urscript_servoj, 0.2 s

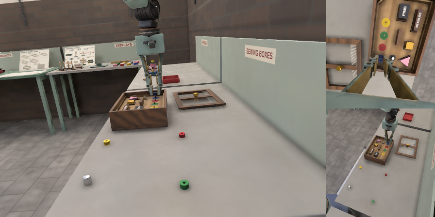R joints 31 45 81 0 53 150, 800 -460 91, 0 0 -100, 1 100 0, 20. Torso joints 22. Base. Camera -211 -519 328, 95 3 -31, 0 -100 -9
servoj([0.5382, 0.7916, 1.4216, -0.0021, 0.9286, 2.6164])
rq_move(227)
set_torso([0.022])
set_base([0.000, 0.000, 0.0000])

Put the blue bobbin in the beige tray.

servoj([0.5382, 0.7944, 1.4230, -0.0024, 0.9248, 2.6165])
rq_move(239)
